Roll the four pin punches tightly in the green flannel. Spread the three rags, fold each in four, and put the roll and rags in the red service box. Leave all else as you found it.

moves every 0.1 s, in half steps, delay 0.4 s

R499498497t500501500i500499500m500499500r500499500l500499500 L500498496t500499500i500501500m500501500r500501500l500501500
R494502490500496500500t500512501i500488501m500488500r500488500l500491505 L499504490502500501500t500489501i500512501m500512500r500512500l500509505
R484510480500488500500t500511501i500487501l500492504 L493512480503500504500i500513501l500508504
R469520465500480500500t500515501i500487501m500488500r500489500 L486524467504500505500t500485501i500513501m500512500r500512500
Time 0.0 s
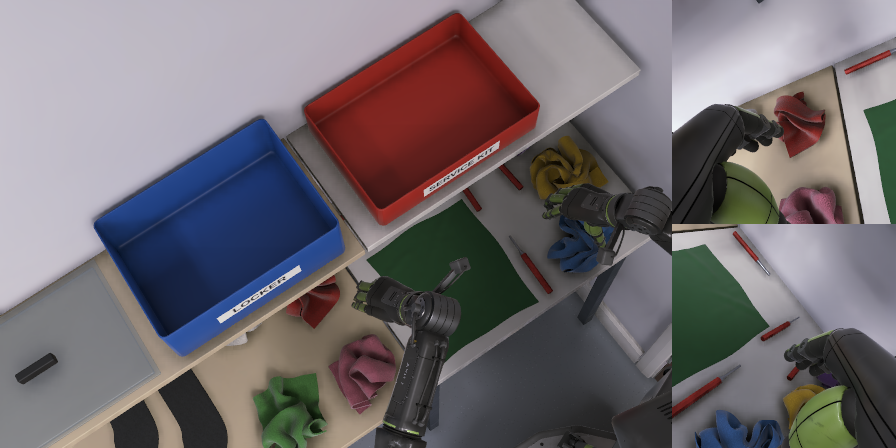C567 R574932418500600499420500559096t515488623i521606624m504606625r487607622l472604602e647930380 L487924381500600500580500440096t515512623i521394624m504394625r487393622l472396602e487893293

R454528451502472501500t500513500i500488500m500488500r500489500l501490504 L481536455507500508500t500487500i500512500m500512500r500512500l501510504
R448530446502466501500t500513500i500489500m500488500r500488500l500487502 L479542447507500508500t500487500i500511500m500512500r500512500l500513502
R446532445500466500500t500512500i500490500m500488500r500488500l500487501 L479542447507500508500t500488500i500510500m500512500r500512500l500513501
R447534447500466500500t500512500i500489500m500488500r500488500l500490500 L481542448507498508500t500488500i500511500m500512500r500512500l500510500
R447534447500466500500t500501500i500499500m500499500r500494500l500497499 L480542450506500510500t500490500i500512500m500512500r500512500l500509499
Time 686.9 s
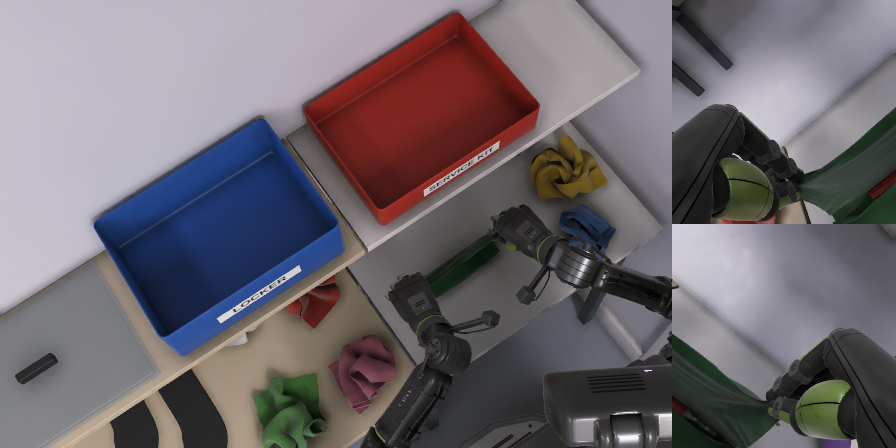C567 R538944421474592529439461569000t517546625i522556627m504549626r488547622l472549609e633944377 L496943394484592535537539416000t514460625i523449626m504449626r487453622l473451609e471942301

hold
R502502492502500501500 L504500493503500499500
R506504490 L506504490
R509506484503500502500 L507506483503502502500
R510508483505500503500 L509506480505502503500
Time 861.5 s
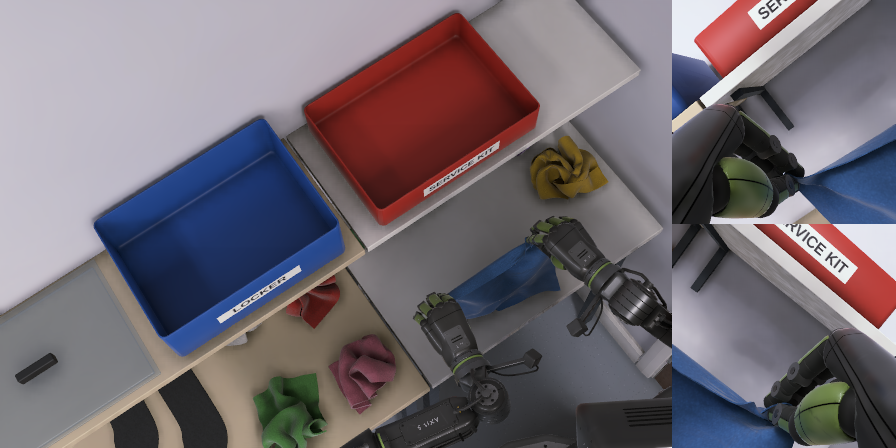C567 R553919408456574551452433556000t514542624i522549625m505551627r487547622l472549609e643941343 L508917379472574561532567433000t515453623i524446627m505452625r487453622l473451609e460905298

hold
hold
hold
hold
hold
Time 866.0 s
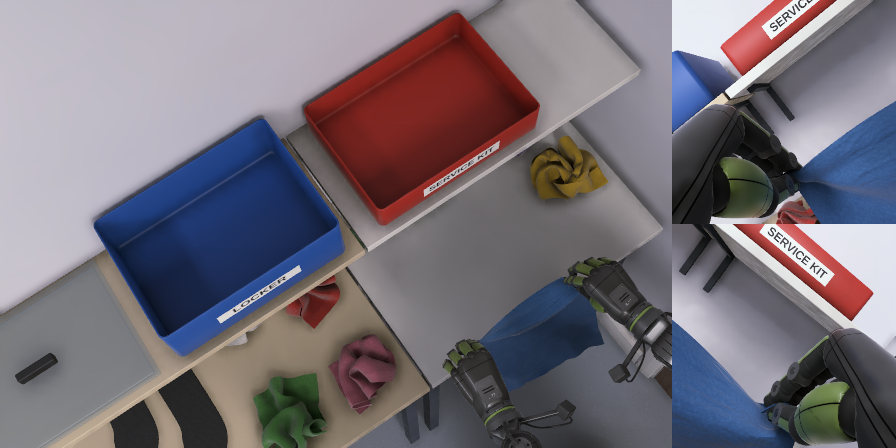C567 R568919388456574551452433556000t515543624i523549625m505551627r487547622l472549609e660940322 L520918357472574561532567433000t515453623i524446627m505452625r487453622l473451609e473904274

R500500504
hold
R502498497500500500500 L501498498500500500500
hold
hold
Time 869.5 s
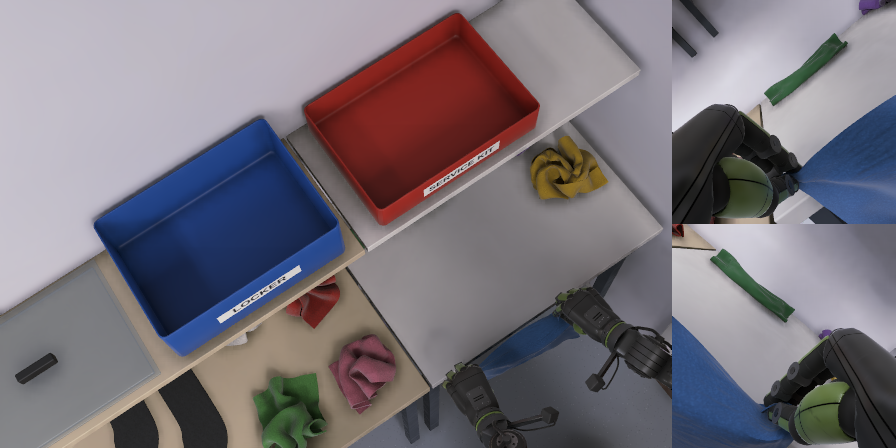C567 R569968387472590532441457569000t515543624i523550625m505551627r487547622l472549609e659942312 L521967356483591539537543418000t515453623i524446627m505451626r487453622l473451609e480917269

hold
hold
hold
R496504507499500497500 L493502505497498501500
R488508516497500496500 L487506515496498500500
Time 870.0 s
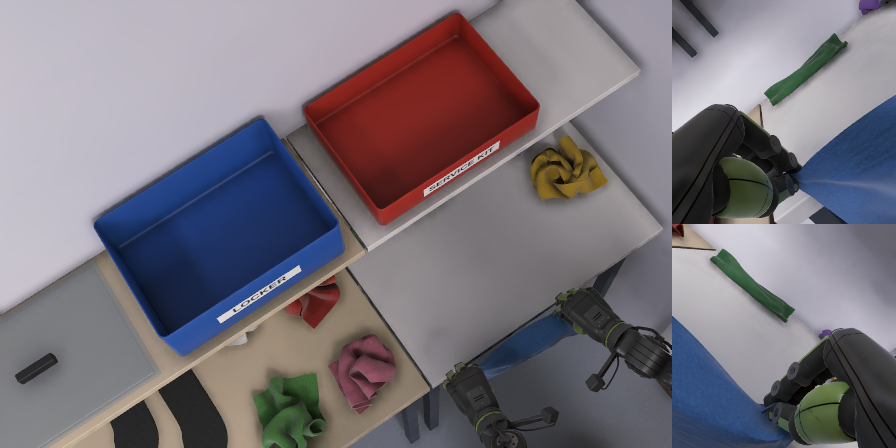C567 R569968387472590532441457569000t515543624i523550625m505551627r487547622l472549609e659942312 L521967356483591539537543418000t515453623i524446627m505451626r487453622l473451609e480917269

R480510528496500495500 L481510530494498499500
R475512536494500494500 L477514537494498499500
R473514540494500494500 L475514541494500499500
R471512539496500495500 L472510542495500497500e502484524
R471508539496500495500 L473508540495500497500e503482527
R473506540496500495500 L473508540494500499500
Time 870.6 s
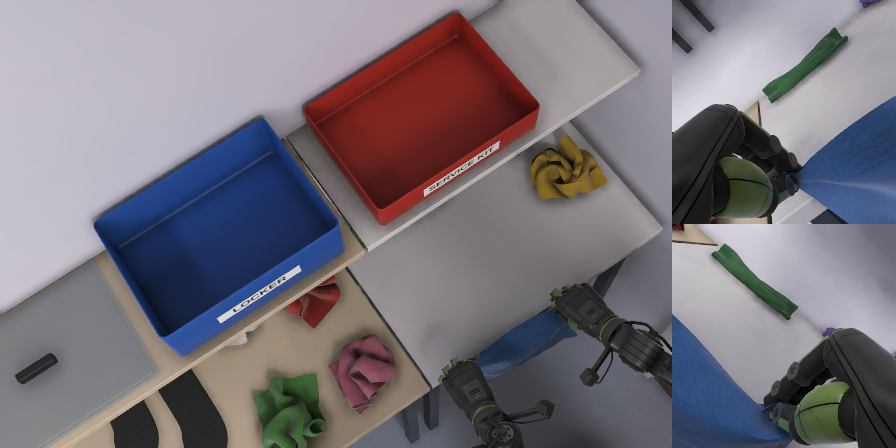C567 R567970389473591531440459569000t515543624i523550625m505551627r487547622l472549609e656943316 L519968358483591537538541417000t515453623i524446627m505451626r487453622l473451609e481917271

R475506541497500496500 L473506540494500499500
R475504541497500496500 L473504540495500497500
R478502531497500498500 L478502531
R486500522498500499500 L484502521498500499500
R492498509 L491500509
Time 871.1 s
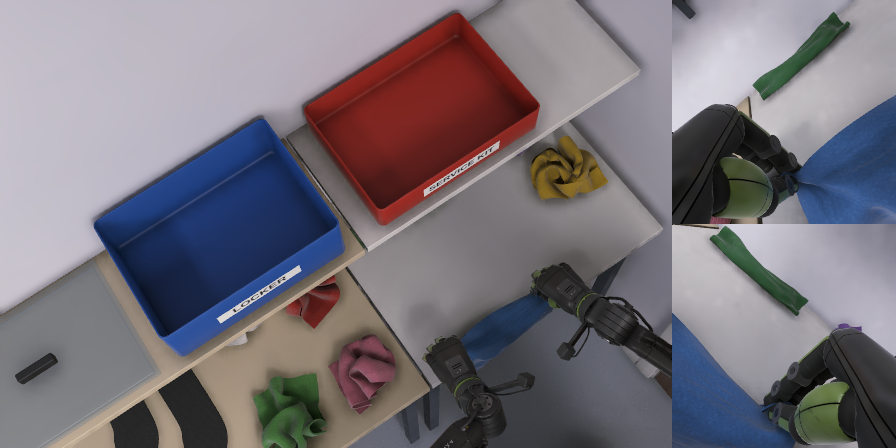C567 R559974400478594526439466571000t515543624i523550625m505551627r487547622l472549609e646942328 L513972370485594531540535415000t515453623i524446627m505451626r487453622l473451609e482914277

hold
hold
hold
hold
hold
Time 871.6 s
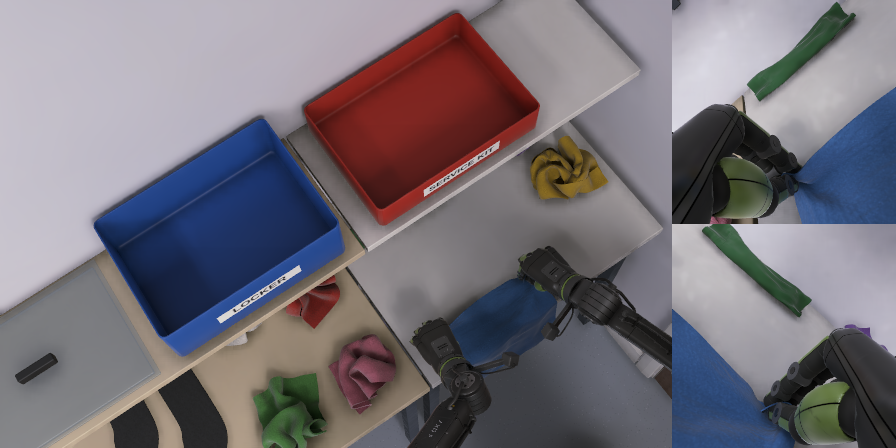C567 R554976409480595523438469572000t515543624i523550625m505551627r487547622l472549609e640941335 L507974379487595527540531414000t515453623i524446627m505451626r487453622l473451609e484912282

R501500498
L499500497
R501500498
hold
hold
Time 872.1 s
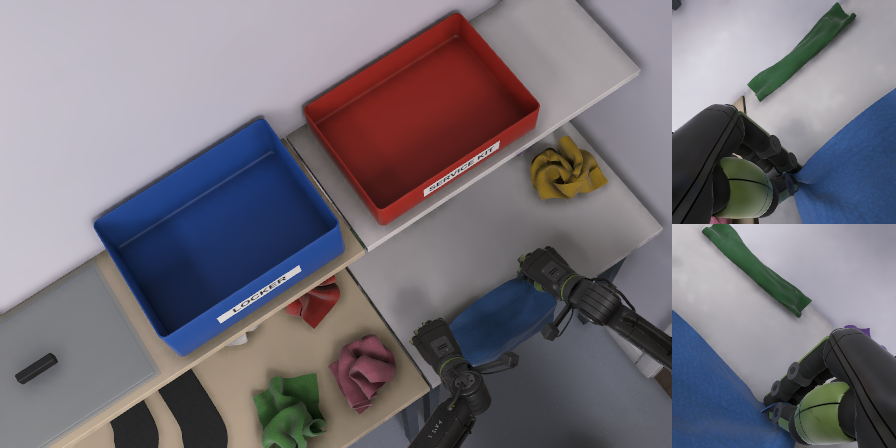C567 R554975409480595524438469572000t515543624i523550625m505551627r487547622l472549609e640941335 L507974379486595528540531414000t515453623i524446627m505451626r487453622l473451609e484912282

hold
hold
hold
B505500500
B517500500
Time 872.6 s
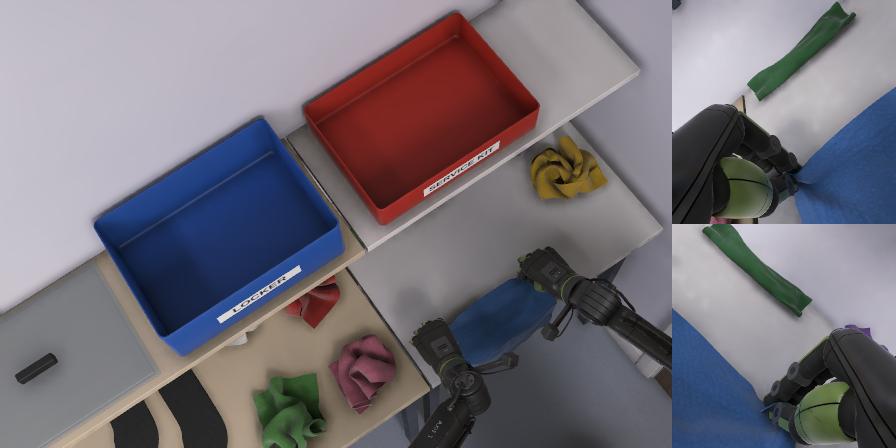C567 R554976409480595524438469572000t515543624i523550625m505551627r487547622l472549609e639941335 L507974379486595528540531414000t515453623i524446627m505451626r487453622l473451609e484912282

B530500500
B539500500
B543500500
B541500500
B534500500
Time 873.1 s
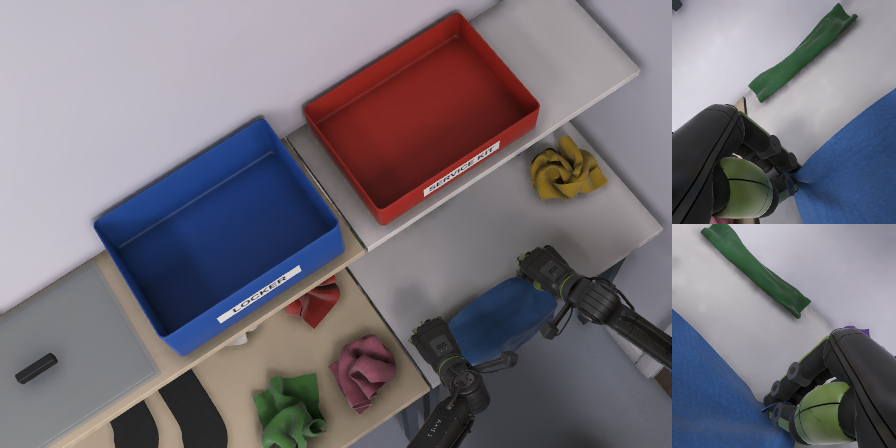C567 R553975410480595524438469572000t515543624i523550625m505551627r487547622l472549609e638941338 L506974380486595528540531414000t515453623i524446627m505451626r487453622l473451609e482912284

B522500500
hold
hold
hold
hold
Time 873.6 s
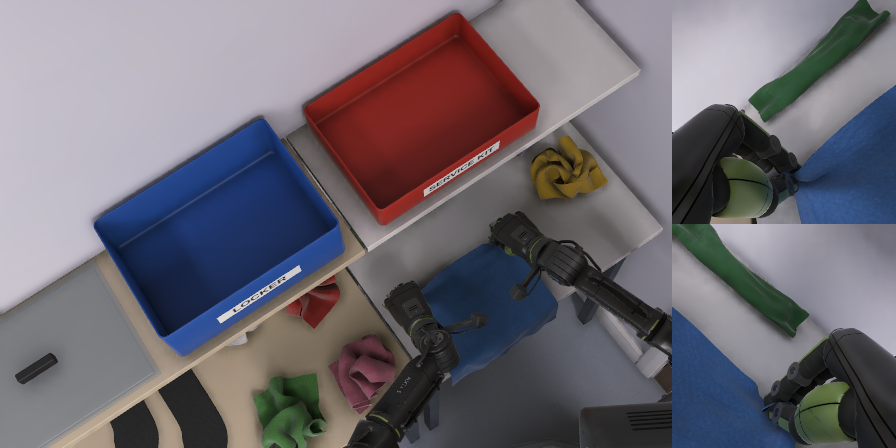C567 R540977430480595523438470572000t515543624i523550625m505551627r487547622l472549609e626941355 L493975400487595527540530414000t515453623i524446627m505451626r487453622l473451609e470912302

hold
hold
hold
hold
hold
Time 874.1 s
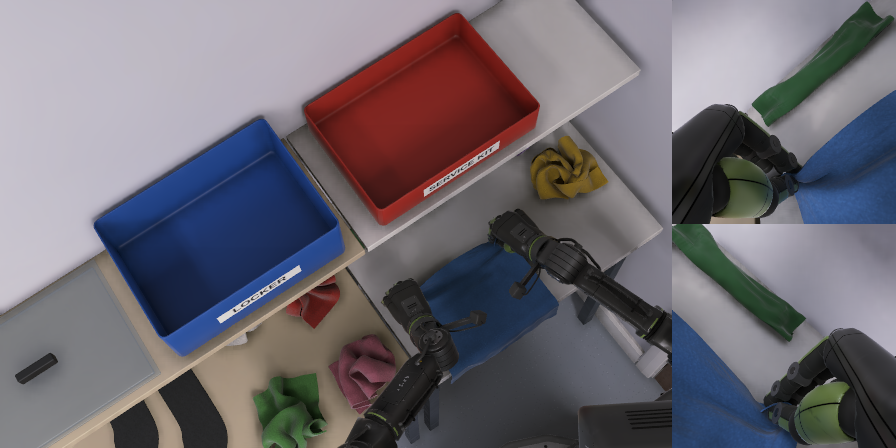C567 R540975430480595524438469572000t515543624i523550625m505551627r487547622l472549609e625941357 L493974400486595528540531414000t515453623i524446627m505451626r487453622l473451609e469912303

hold
hold
hold
hold
R494498506497500498500 L496498507497500498500
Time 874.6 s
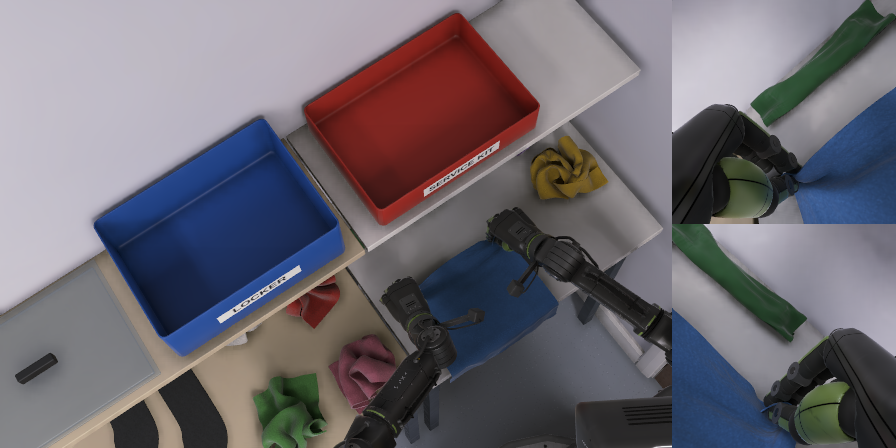C567 R539976431480595524438469572000t515543624i523550625m505551627r487547622l472549609e625941357 L492974401486595528540531414000t515453623i524446627m505451626r487453622l473451609e469912304

R489496515496500495500 L491498516493500496500
R484496525492500493500 L486498524491500495500
R481500530489500491500 L482500531488500493500
R479500534488500489500 L480500535485500494500
R477500533488500489500 L480498535485502494500
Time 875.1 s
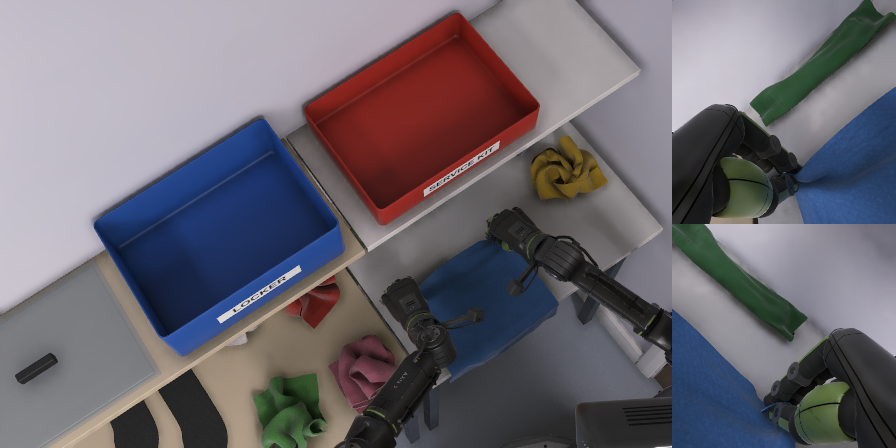C567 R539976432481595522438470572000t515543624i523550625m505551627r487547622l472549609e624940358 L492975401487596527540530413000t515453623i524446627m505451626r487453622l473451609e469912304

R477498533488500489500 L480498535486502492500
R480496532489500491500 L481498533488500493500
R484496525491500492500 L485498526490500494500e525480537
R488498516494500494500 L490498517493500496500
hold
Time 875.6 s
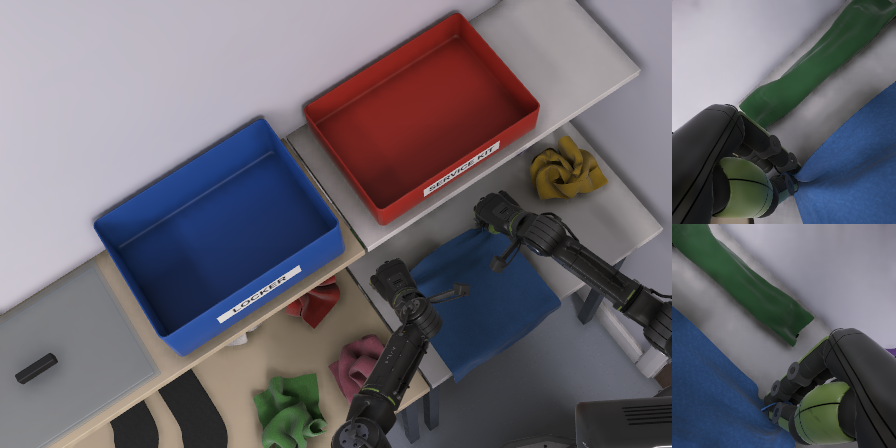C567 R533977440489599513436483575000t515543624i523550625m505551627r487547622l472549609e614935368 L487975410492599515541517410000t515453623i524446627m505451626r487453622l473451609e473907312

R498496499
hold
L499498497
hold
hold
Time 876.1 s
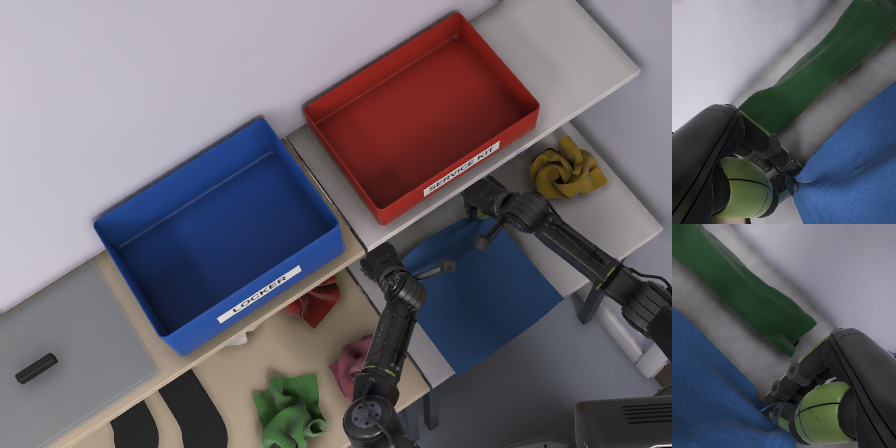C567 R530977446495600505435493576000t515543624i523550625m505551627r487547622l472549609e605929375 L484976417497600506542507409000t515453623i524446627m505450626r487453622l473451609e478903320

hold
hold
L502496497
R500496496 L502494497
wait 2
L499498497
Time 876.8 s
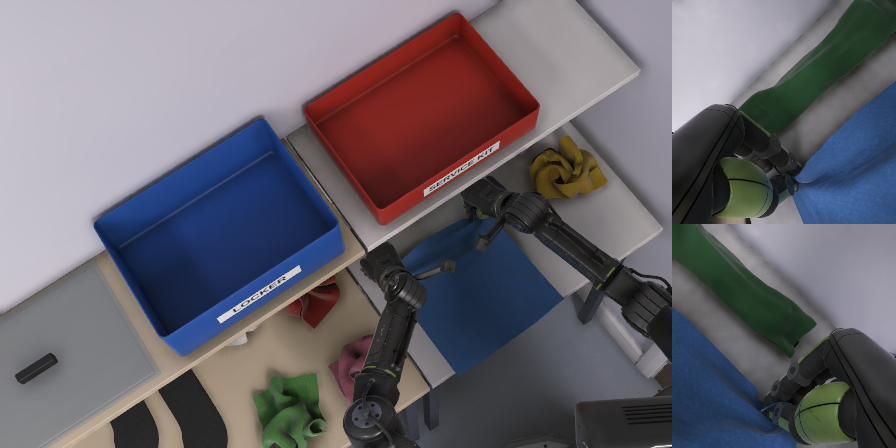C567 R530977446495600506435493576000t515543624i523550625m505551627r487547622l472549609e605929375 L483976417497600507542507409000t515453623i524446627m505450626r487453622l473451609e478904320

hold
R498496499 L498498499
R496498503 L497498501
R493498508 L494498506
R491498511 L491498511
R490498510 L490500510
R493500508 L493500508
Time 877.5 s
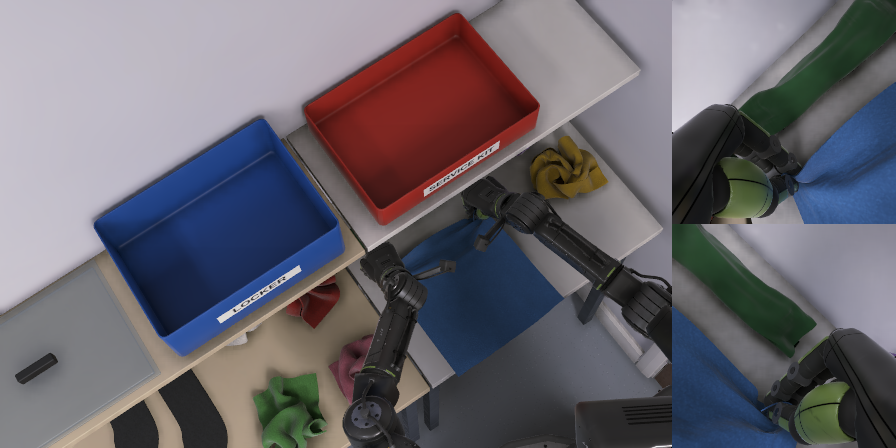C567 R530977446495600506435493576000t515543624i523550625m505551627r487547622l472549609e605929375 L483975417497600507542507409000t515453623i524446627m505450626r487453622l473451609e478903320

R497498505 L496498503
L498496499500500500500
hold
hold
hold
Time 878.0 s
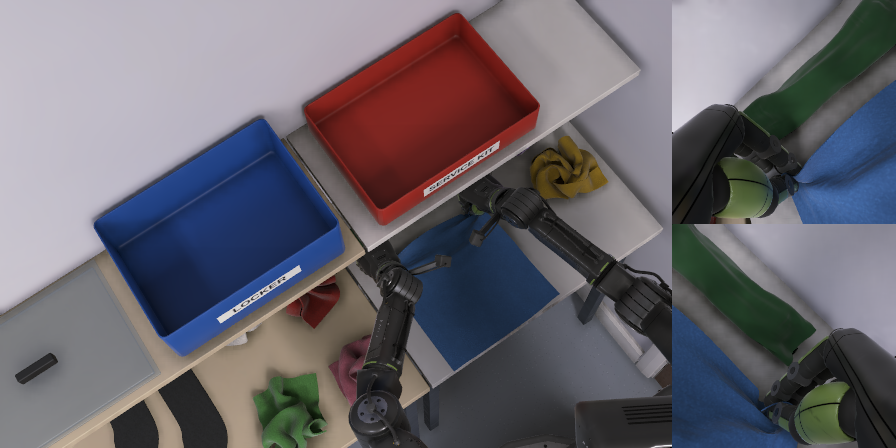C567 R528977449495600505435493576000t515543624i523550625m505551627r487547622l472549609e602927377 L481976419497600507542507409000t515453623i524446627m505450626r487453622l473451609e481903322

hold
R499496497
Rt503522490i497488495m499492495r500503500l500502500 Lt503481491i496515494m499506496r500498500l499497501
Rt502506496i499501499m499502497r500511501l499508501 Lt501498497i497503497m499496498r500492500l500494501
Rt501489500i499511500m499513500r500513500l499514501 Lt501514501i498490500m499487501r500488500l499484501
Rt501485501i499515501m500513500r500513500l500515500 Lt501519501i499489499m500488500r500484501
R501496498t501482501i499514499m500511499r500510499 Lt501521502i498490499m500487500r500489500l500492499
Rt500491501i499507500m500504499l501505499 Lt500510501i499496499m500494499l501495499
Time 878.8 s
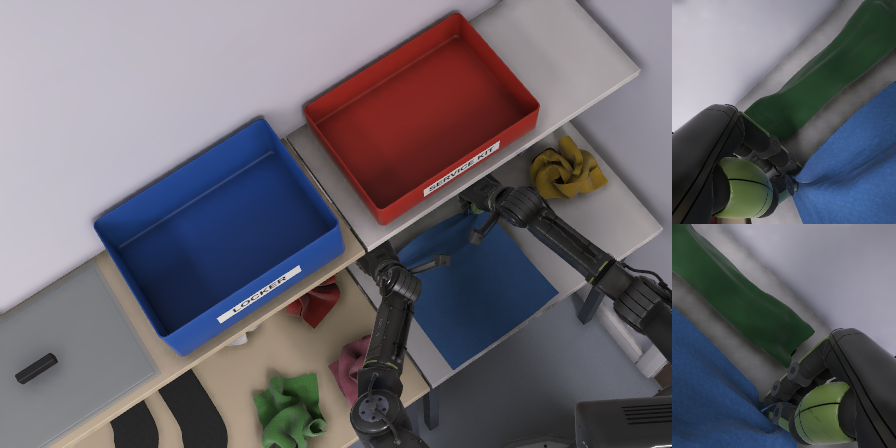C567 R527977449495600506435493576000t514543624i522550626m505551627r487547622l472550609e601927377 L481976420497600507542507409000t515453623i524446627m505450626r487453622l473451609e481903322

Rt500497500i500501499 Lt500502501m500497500
Rt500501500i500499500m500499500 Li500501500r500499500l500497500
Lt500498500m500501500
hold
hold
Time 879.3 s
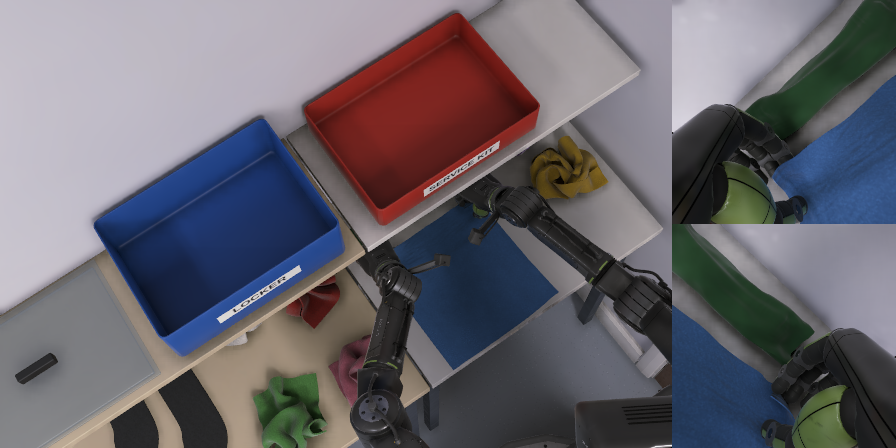C567 R527977450495600506435493576023t515527624i521566625m504566625r487565622l472566609e601927377 L481976420497600507542507409024t515473624i521434625m504434625r487436622l473435609e481903322

R501490498 L499490497
R503484499 L497482496
R506476501 L494476494
R509470500 L494472490
R514464499 L496468486502500501500
R523466492502502501500 L497468480503500502500
R531466485505504503500 L500468470503500502500
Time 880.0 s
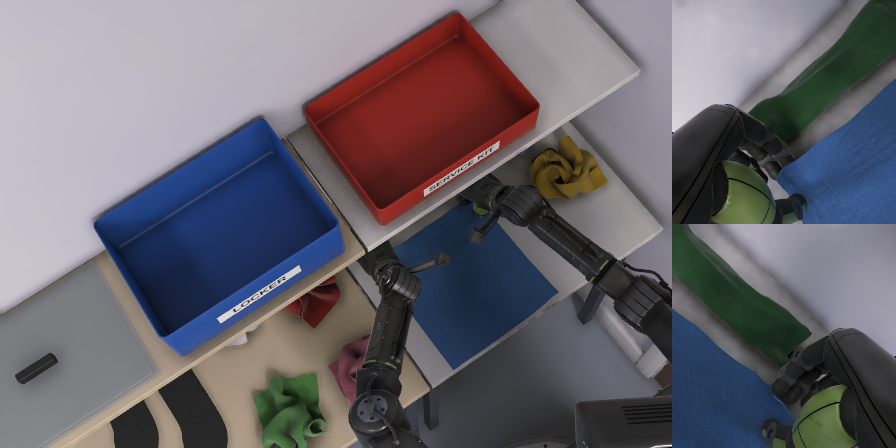C567 R527976450495600506435493576021t515529624i521565625m504565625r487566622l472567609e602927377 L481974420497600507542507409021t515471624i521435625m504435625r487435622l472433609e480902322

R538466482506504506500 L504468461505500503500e460488469
R544466479506504506500 L506468453508500502500e457488462
R546468475506504506500 L508470449510500503500
R537472479504504505500 L505474459507500504500
R527480485503502502500 L505484471503500502500
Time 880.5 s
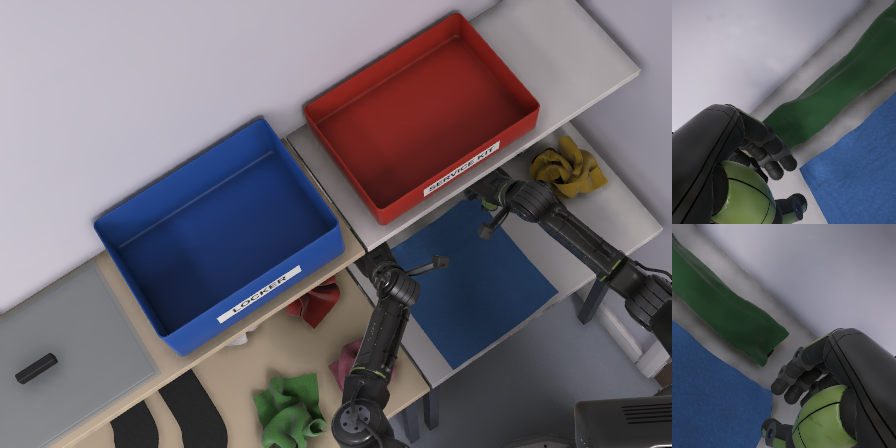C567 R531968450495600507436491576021t515529624i521565625m504565625r487566622l472567609e608928377 L480967417496600508542509410021t515471624i521435625m504435625r487435622l472433609e472900317

R514490492 L503492483
hold
hold
hold
R501496498
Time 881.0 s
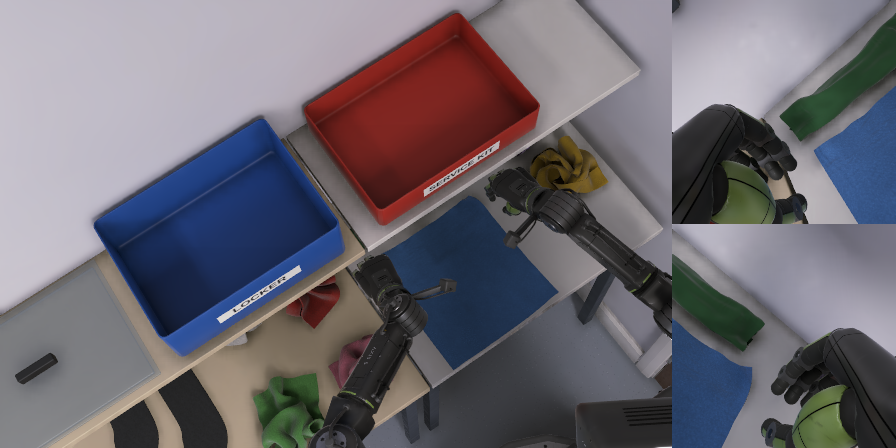C567 R543960444490599513439483578021t515529624i521565625m504565625r487566621l472567609e620932373 L481960405493599515541517411021t515471624i521435625m504435625r487435622l472433609e463898307

hold
hold
hold
R499498497
hold
R499498497 L500498500
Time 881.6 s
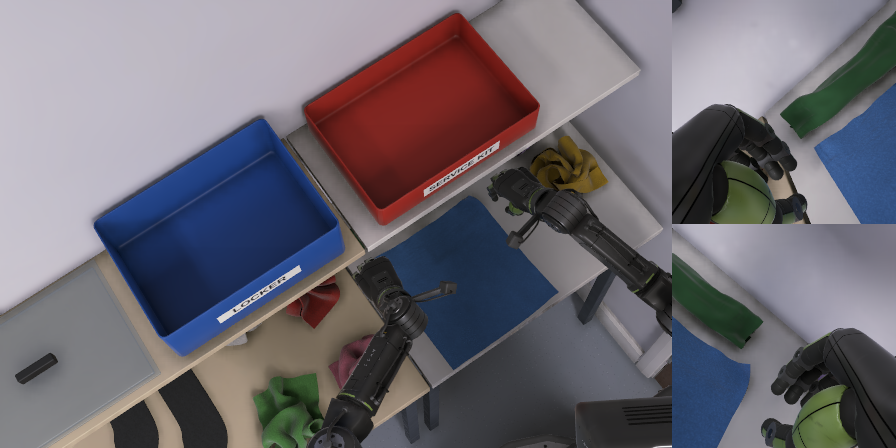C567 R543960444490599513439484578021t515529624i521565625m504565625r487566622l472567609e621932373 L481960404493599515541517410021t515471624i521435625m504435625r487435622l472433609e462898307

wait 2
R499498497
hold
R500498496t500495500i500505500m500505500r501505500l500506500 L502498497t500506500i500495500m500495500r500495500l500495500
R502504488498502499500 L511504492498498499500
R504512477497504498500r500504500 L522510485497496498500
R506518464495506497500m500502500 L535516478495492497500r500498500l500498500
R509524455492508493500 L542520473491488495500
R508528454491508492500 L545522473490488494500
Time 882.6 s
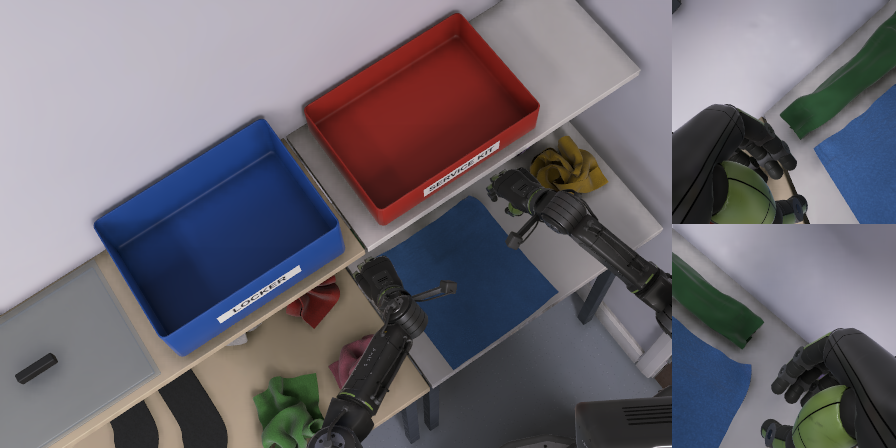C567 R543960444490599513439484578025t515527624i521567625m504567625r487568622l472570609e621932373 L482960405493599515542516411025t515473625i521433625m504433625r487433622l472431609e463898307

R507528456492508493500 L544524474491490495500e518514512
R504526463493506496500 L535524478493492496500e516512512
R504526472493504496500 L528524483493494496500
R503524483495502497500 L518522487493496496500
R501522489497502498500 L511522492495498497500
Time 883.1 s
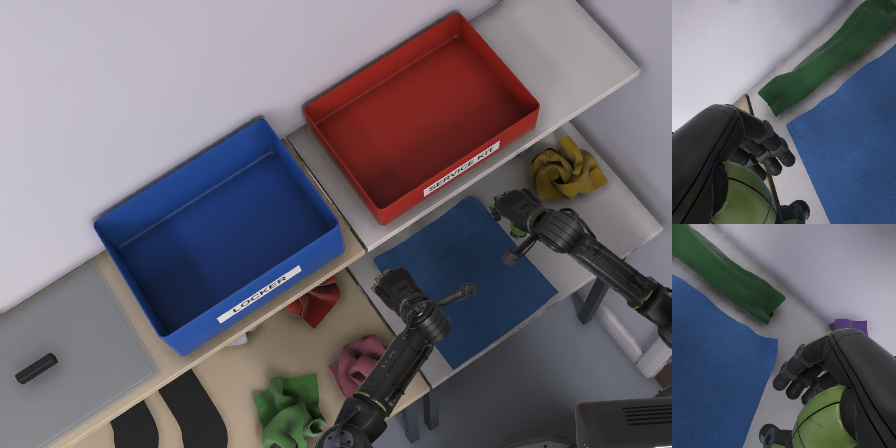C567 R545967434495600507444492583031t515524624i521570625m504570625r487570622l472573609e622935367 L492965399496600507550508414031t515477624i521430625m504430625r487429622l472428609e466903308

R500520496497500496500 L505522496
R499520497 L501522498498500499500
R498514499498500499500 L498516499
R501512498 L499512497498500499500
hold
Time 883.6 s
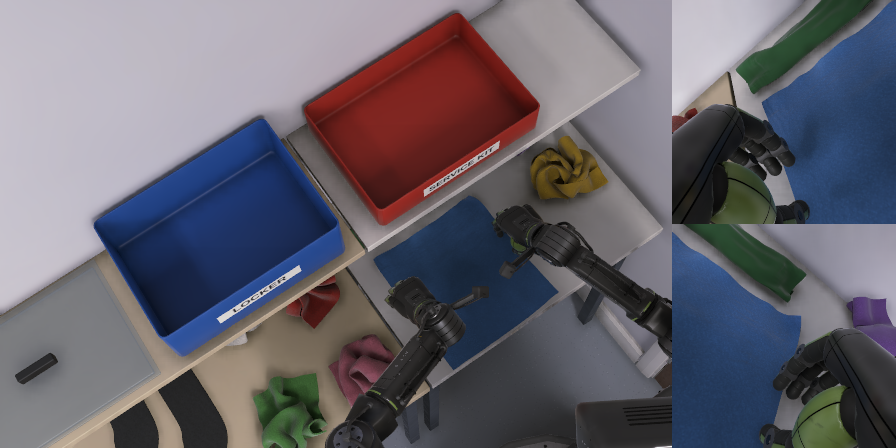C567 R546974428499600502447498585031t515524624i521570625m504570625r487570622l472573609e622938363 L498972395499600502554502416031t515477624i521430625m504430625r487429622l472428609e470906310

L501500498
hold
hold
hold
hold
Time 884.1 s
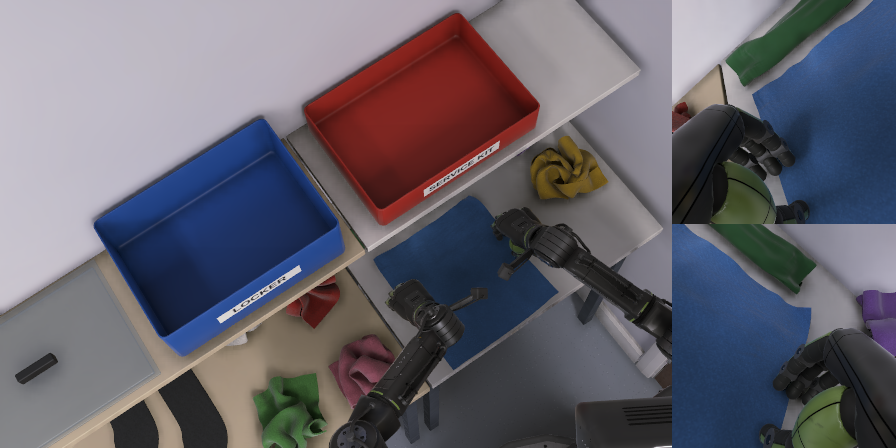C567 R546978428500600501446499584031t515524624i521570625m504570625r487570622l472573609e621938363 L498976395500600500554500416031t515477624i521430625m504430625r487429622l472428609e471908310

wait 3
R501498498
R501500498 L499500497
R501502498 L499504497
R499504497 L499504497
R499504497 L501504498
R501504498
R501504498 L501502498
L499504497
L499504497
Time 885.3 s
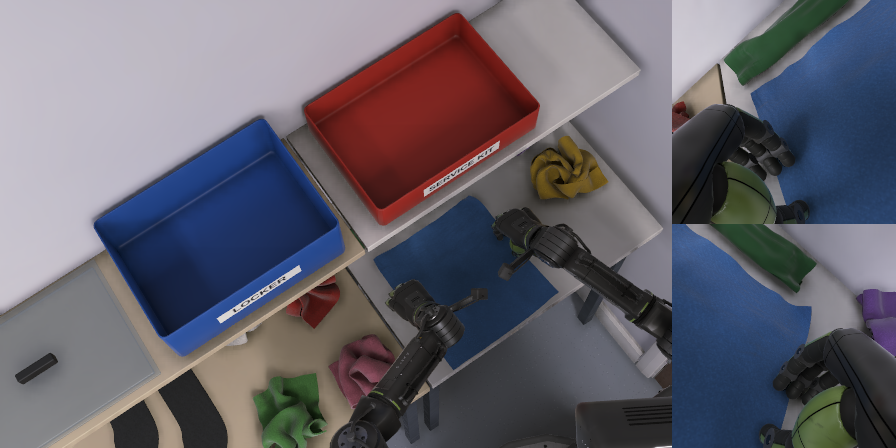C567 R546978428500600501446499584031t515524624i521570625m504570625r487570622l472573609e621938363 L498977395500600500554500416031t515477624i521430625m504430625r487429622l472428609e472908310

hold
Rt501500501
hold
Lm500499500
hold
hold
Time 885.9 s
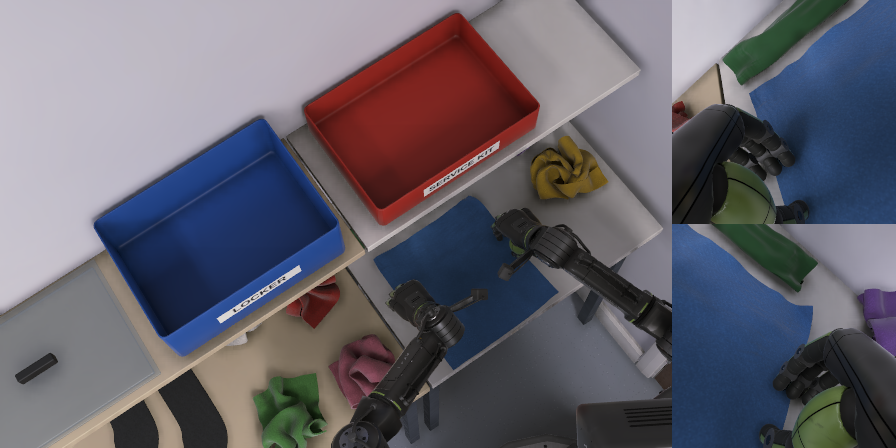C567 R546979428500600501446499584031t515524624i521570625m504570625r487570622l472573609e621938363 L498978395500600500554500416031t515477624i521430625m504430625r487429622l472428609e472909311

Rt500506500i500496500m500495500r500495500l500495500 Lt500495500i500504500m500504500r500505500l500505500
hold
Rt500507500i500496500m500495500r500495500l501495500 Li500505500m500505500r500505500l500505500
R501504498500500500500t500506499i500496500m500495500r500495500l501494500 Lt500495500i500505500m500505500r500505500l500505500
Rt500506499i500496500m500495500r500495500 Li500505500m500505500r500505500l500505500
Rt501506500i500496500m500495500r500495500l500495500 Lt500495500i500505500m500505500r500505500l500506500
R501502498i500495500m500495500r500495500l500495500 Lt501495500i500505500m500505500r500506500l501506500
Rt500504500i500495500m500495500r500495500l500495500 L499502497t501494500i500505500m500505500r500506500l501506500
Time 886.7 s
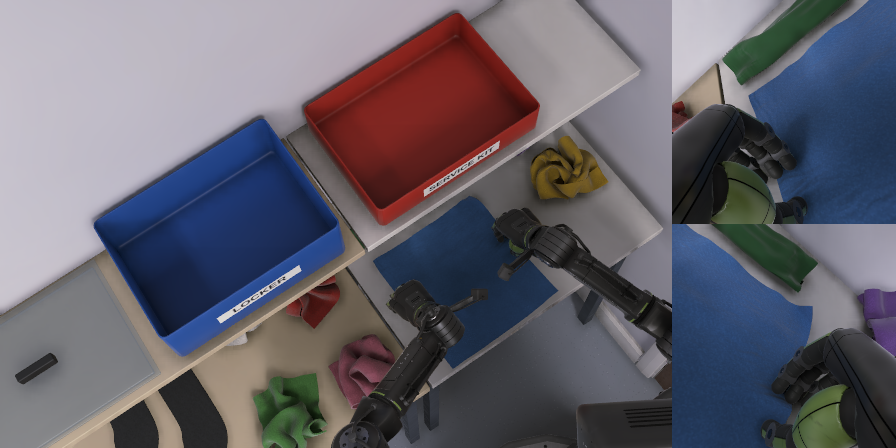C567 R546979428500600501446499584022t514529625i521566625m504565625r487565622l472567609e621938363 L498978395500600500554500416024t515473624i521435625m504434625r487435622l472433609e472909311

Rt500505500i500495500m500495500r500495500l500495500 Lt501494500i500505500m500505500r500506500l500506500
R501504498t500506500i500495500m500495500r500495500l500495500 Lt500494500i500506500m500505500r500506500l500505500
Ri500495500m500495500r500495500l500495500 L499504497t500494500i500506500m500505500r500506500l500505500
Rt500506500i500495500m500495500r500495500l500495500 Lt500494500i500506500m500505500r500506500l500506500
Rt500507500i500494500m500494500r500494500l500495500 Lt500493500i500507499m500505500r500505500l500505500
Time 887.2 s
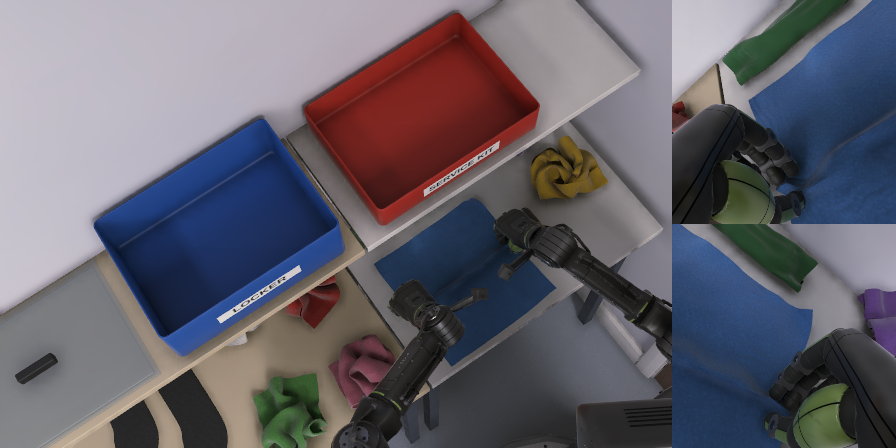C567 R546979428500600500446499584009t515535625i521559625m504558626r487558622l473560609e621938363 L498977395500600500554500416012t515468625i521441626m504441625r487442622l473441609e472909311

Rt500507499i500494499m500494499r500495500l500495500 Lt500492499i500507498m500506500
Rt500502499i500493498m500495499 L497504496t501495499i500503499m500502500
Rt501517494i499490496m501493497 L497504496t502484495i499509497m500504498
R502504497t503529490i498485494m501491496 Lt503473489i498514494m501507496
Rt504537484i498481492m501489494 Lt504466484i498519492m501509495
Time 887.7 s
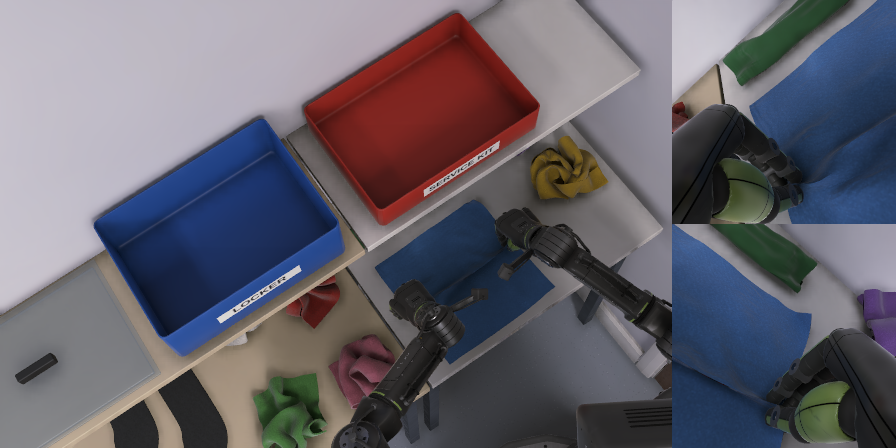C567 R546978428499600501446499584000t515539626i521554626m504552626r487550622l472552609e621938363 L498977395500600500553501416000t515462626i521448626m504448626r487451622l472449610e472909311

hold
Rt504536484
Rm503490495
hold
Ri500480491
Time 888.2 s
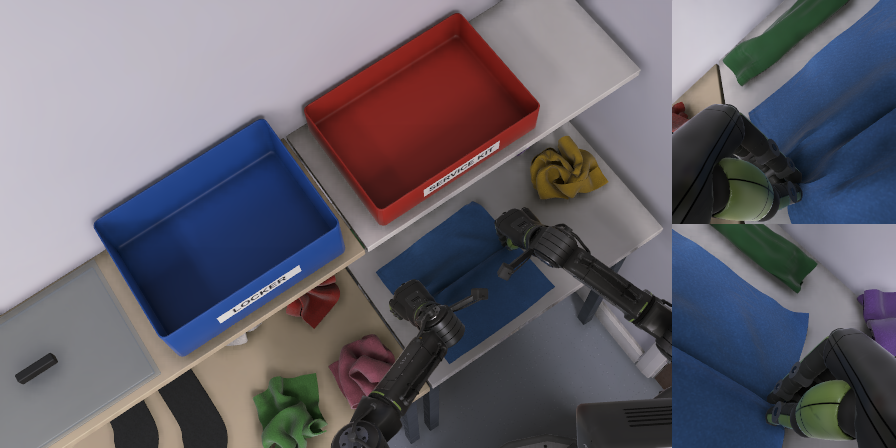C567 R546978428499600501446499584000t514541626i520553626m502549626r487547622l472549609e621938363 L498977395500600500553501415000t514461625i520449626m504449626r487453622l472451609e472909311

hold
hold
L497504496
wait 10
R501498498 L497498496
R501490498 L497490496
R501478498 L499478497
R501466498 L501468498
R503460495502500501500 L500462496502500501500
R502458492503500502500 L501458494503500502500
R504456489505500503500 L502454492507500504500
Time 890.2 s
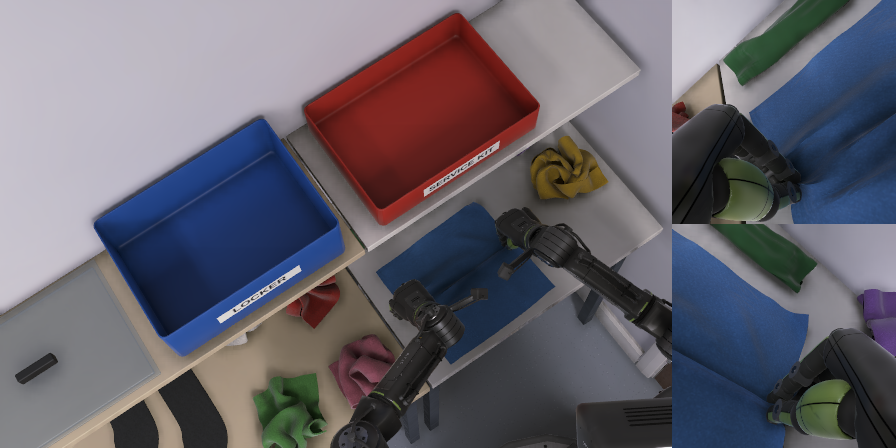C567 R546978428500600500446500584000t515542626i520553626m502549626r487547622l472549609e621938363 L498977395500600500554500416000t514461625i519449626m504450626r487453622l472451609e472909310

R505450487509500505500 L504450489510498506500e484482496
R510444483514500508500 L506444485514498508500
R513442480517500510500 L509440484515500511500
R514440476519498511500 L511438481516500512500
R515442474518498512500 L511440476518500512500
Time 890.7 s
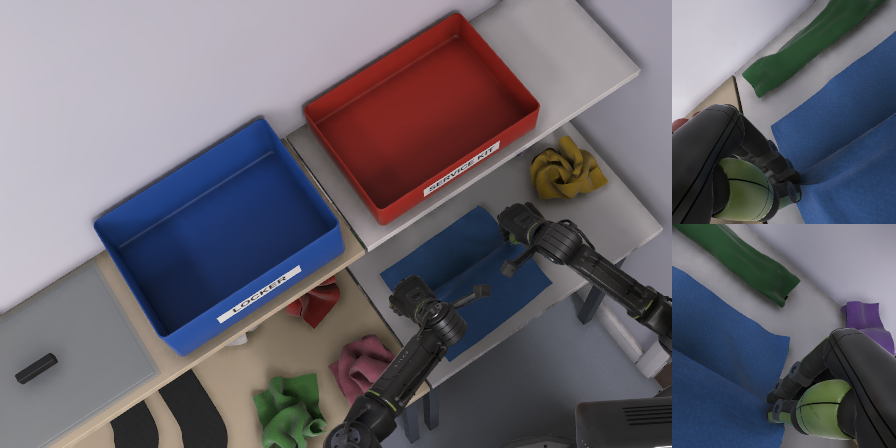C567 R547968427498600503447497584000t515542626i520553626m502549626r487547622l472549609e623937364 L498967395498600503553504416000t514461625i519449626m504450626r487453622l472451609e469905309

R517446473520500513500 L515446474520500513500
R518450469523500513500 L518450471522500514500e494494494
R521456463524500514500 L520456465525500516500e496498495
R523462463525500516500 L522460464525500516500e500506496
R521470466522500514500 L520470468521498512500e504510497
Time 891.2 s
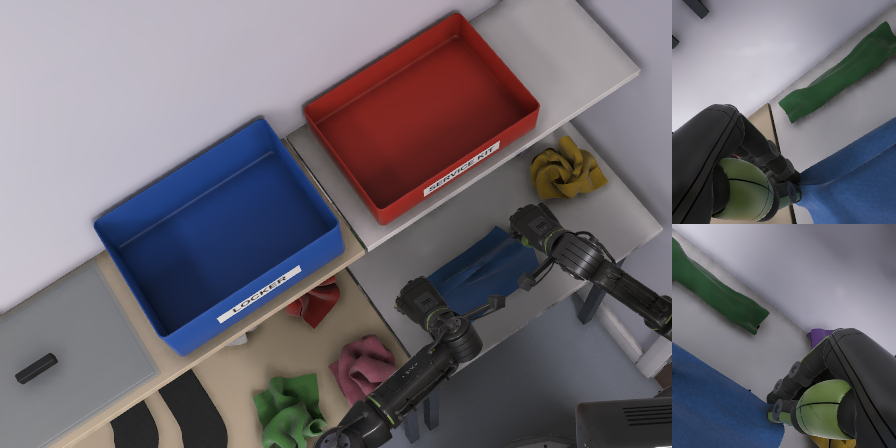C567 R550952423488598518447478582000t515542626i520553626m502549626r487547622l472549609e630939360 L500951391488598518553522418000t513461625i519449626m504450626r487453622l472451609e464902307

R514478476516500509500 L515478477516500509500e504506500
R507490488507500504500 L508490486508500507500e502504501
Le500502500
R498498499 L498500499500500500500
hold
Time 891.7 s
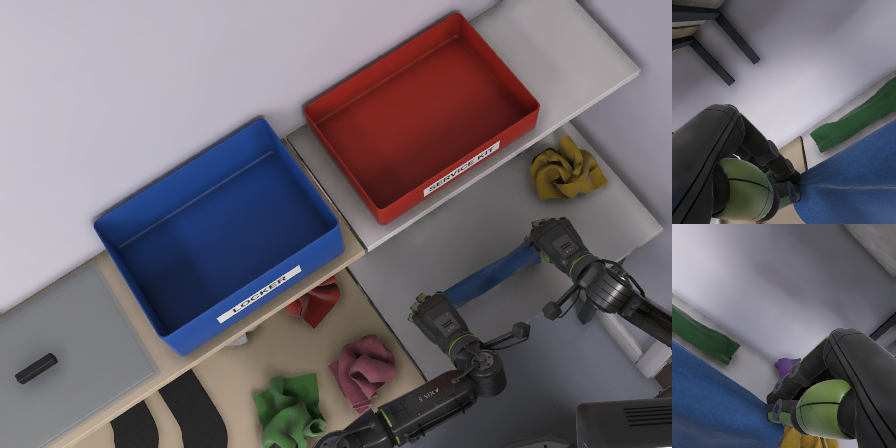C567 R555941415476590537452456575000t515542626i520553626m502549626r487547622l472549609e641940347 L505940384476590537549544425000t513461625i519449626m504450625r487453622l472451609e464902305

hold
R502496497502500501500
hold
hold
hold
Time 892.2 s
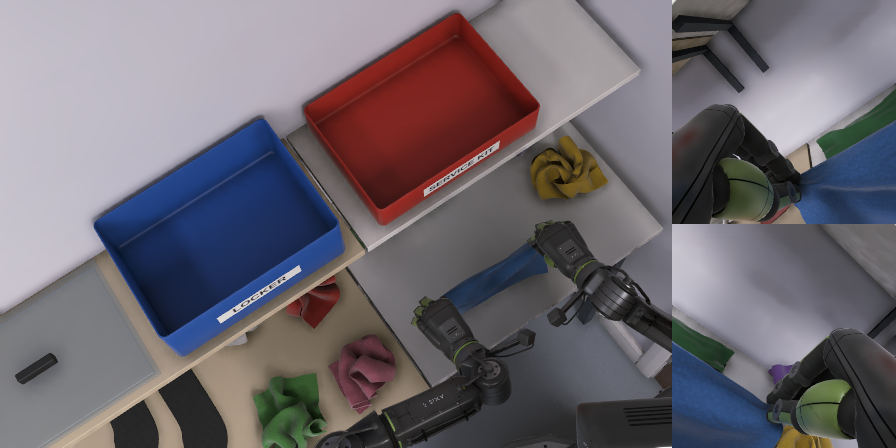C567 R556939414474587541453451573000t515542626i520553626m502549626r487547622l472549609e643940345 L506938382473587542547550427000t513461625i519449626m504450625r487453622l472451609e464903305

hold
hold
R499498497
hold
hold
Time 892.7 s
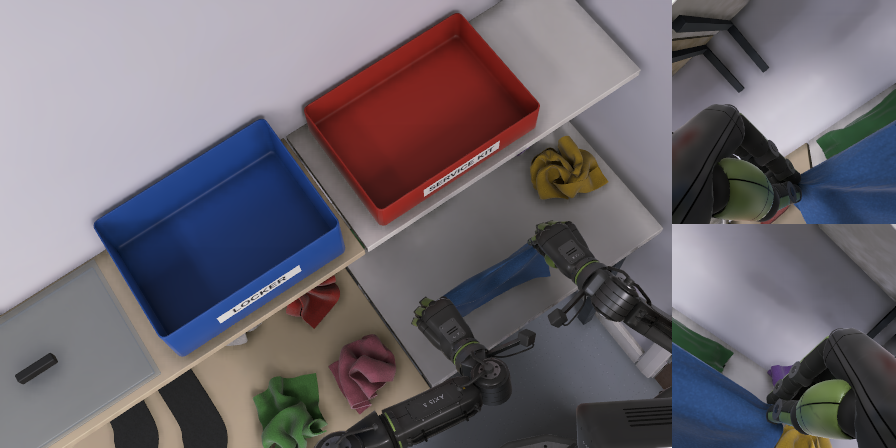C567 R556939413473587542453450573000t515542626i520553626m502549626r487547622l472549609e643940345 L506938382473587542547550427000t513461625i519449626m504450625r487453622l472451609e464903305

hold
hold
hold
hold
hold
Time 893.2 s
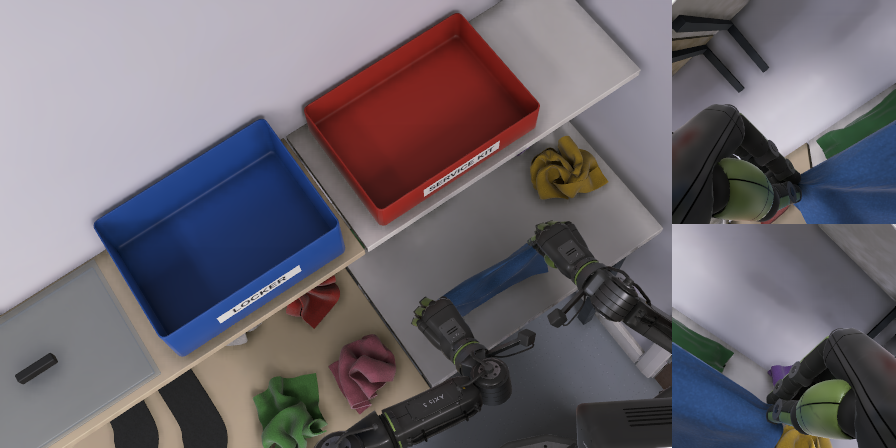C567 R556939413473587542453450573000t515542626i520553626m502549626r487547622l472549609e643940345 L506938382473587542547550427000t513461625i519449626m504450625r487453622l472451609e464903305

hold
hold
hold
R502498497 L503498495
R509502484503500502500 L510500483503500502500
